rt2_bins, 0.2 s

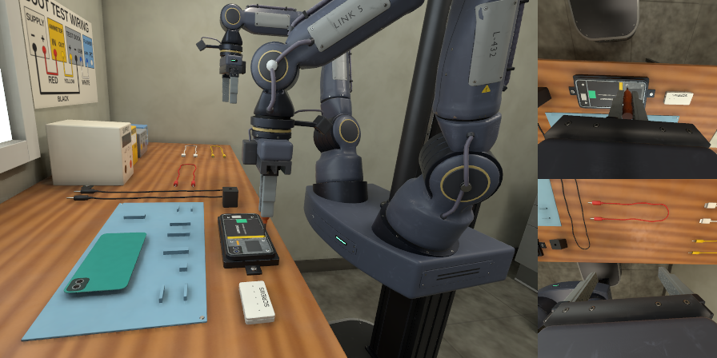R 362 -361 1070, 0 0 -100, 0 -100 0, 110. L 390 130 902, 0 0 -100, 16 99 0, 14. Camera 550 571 1085, -33 -90 -27, -94 32 7

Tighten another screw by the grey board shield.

0 128 128 128 128 128 128 0 128 127 128 128 128 219 254
